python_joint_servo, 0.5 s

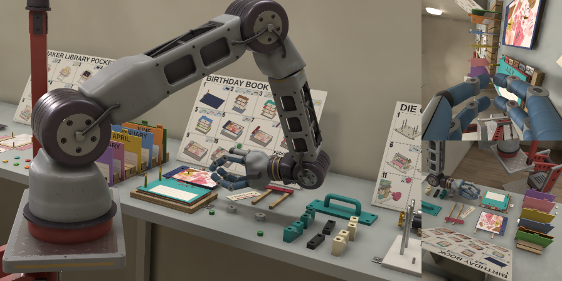R joints -16 58 99 53 91 13, 642 309 91, -75 62 -22, 24 -5 -97, 3, tips 19 -10 146, 18 10 146, -18 10 146, -18 -10 146. Torso joints 403. Base. Camera 326 -1056 557, 20 94 -27, 98 -19 6
arm.servo_j([-0.272, 1.009, 1.721, 0.930, 1.593, 0.223])
arm.gripper.move(0.003)
arm.move_thumb(0.019, -0.010, 0.146)
arm.move_index(0.018, 0.010, 0.146)
arm.move_middle(-0.018, 0.010, 0.146)
arm.move_ring(-0.018, -0.010, 0.146)
torso.move(0.403)
base.move(0.000, 0.000, 0.000)

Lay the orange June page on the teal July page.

arm.servo_j([-0.432, 0.992, 1.669, 1.138, 1.628, -0.347])
arm.gripper.move(0.007)
arm.move_thumb(0.019, -0.011, 0.146)
arm.move_index(0.018, 0.011, 0.147)
arm.move_middle(-0.018, 0.011, 0.146)
arm.move_ring(-0.018, -0.012, 0.146)
